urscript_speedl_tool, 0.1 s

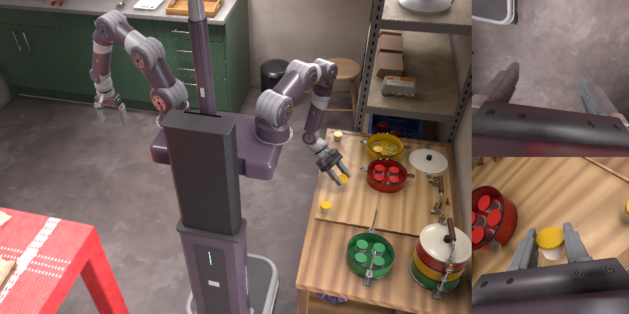R 372 1319 1317, 58 68 -45, -74 19 -65, 41. L -576 1129 1532, 0 100 0, -96 0 27, 94. Base. Camera 1396, -3 67 75, 100 5 0

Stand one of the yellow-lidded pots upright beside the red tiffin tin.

speedl(in_tool([0.032, -0.027, 0.030, 0.39, 0.52, -0.67]), a=5) # right
rq_move(155) # right
speedl(in_tool([0.000, 0.000, 0.000, 0.00, 0.00, 0.00]), a=5) # left
rq_move(0) # left
set_base([0.000, 0.000, 0.00])
